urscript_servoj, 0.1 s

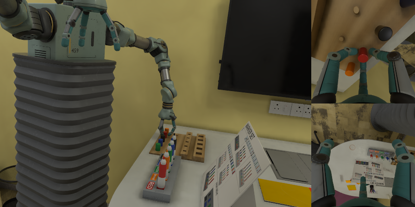R joints 113 52 -80 119 -114 135 112, 377 -241 517, 0 0 -100, 0 100 0, 142, tips 0 -82 147, 71 41 147, -71 41 147. L joints 63 80 -123 101 -125 40 -68, 254 508 35, 0 0 -100, -7 -100 0, 33, tips 0 24 146, 21 -12 146, -22 -12 146. Torso joints 489. Base. Camera 957 -818 534, -50 84 -21, 85 52 9
servoj([1.9643, 0.9032, -1.4036, 2.0819, -1.9864, 2.3512, 1.9609]) # right
rq_move(0) # right
set_thumb([0.000, -0.082, 0.147]) # right
set_index([0.071, 0.041, 0.147]) # right
set_middle([-0.071, 0.041, 0.147]) # right
servoj([1.1074, 1.3883, -2.1400, 1.7554, -2.1843, 0.6932, -1.1925]) # left
rq_move(195) # left
set_thumb([0.000, 0.024, 0.146]) # left
set_index([0.021, -0.012, 0.146]) # left
set_middle([-0.022, -0.012, 0.146]) # left
set_torso([0.489])
set_base([0.000, 0.000, 0.0000])

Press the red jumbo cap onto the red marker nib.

rq_move(208) # left
set_thumb([0.000, 0.020, 0.146]) # left
set_index([0.018, -0.011, 0.146]) # left
set_middle([-0.019, -0.010, 0.146]) # left
